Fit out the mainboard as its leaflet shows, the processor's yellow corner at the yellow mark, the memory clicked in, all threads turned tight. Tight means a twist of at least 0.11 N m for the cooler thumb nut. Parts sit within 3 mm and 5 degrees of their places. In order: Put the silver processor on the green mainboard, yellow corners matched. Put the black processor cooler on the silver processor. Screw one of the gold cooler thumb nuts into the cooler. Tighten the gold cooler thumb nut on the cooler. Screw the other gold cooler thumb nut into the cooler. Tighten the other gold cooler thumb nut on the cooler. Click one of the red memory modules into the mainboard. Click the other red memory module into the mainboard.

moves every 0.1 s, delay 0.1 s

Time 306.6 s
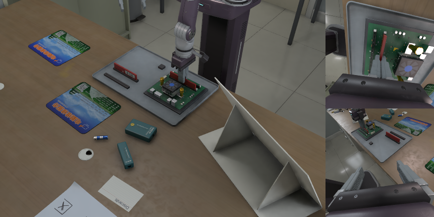C544 R465713636522559422404498472094e455611681 L521741541500600500436500423005e537618558

L500497500
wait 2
L501499501
hold
L501499501500500500500
hold
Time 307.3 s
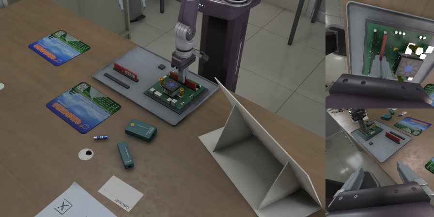C544 R465713635522559422404498472094e455610681 L521741541500600500436500423005e537618558

L501499501500500500510
hold
hold
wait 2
L500494500
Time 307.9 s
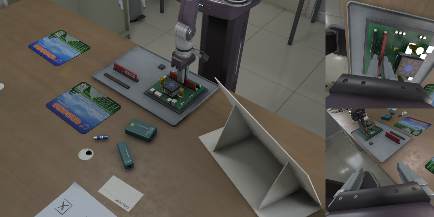C544 R465713635522559422404498472094e455611681 L521741542500600500436500423015e537618558

L500486500
L500480500
L500478500
L491480503
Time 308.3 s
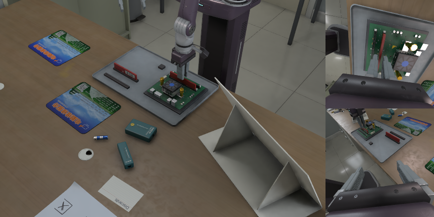C544 R465713635522559422404498472094e455611681 L521735542500600500436500423015e538614560

L479483507500500500504
L465489511
L454493514500500501503
L449497517
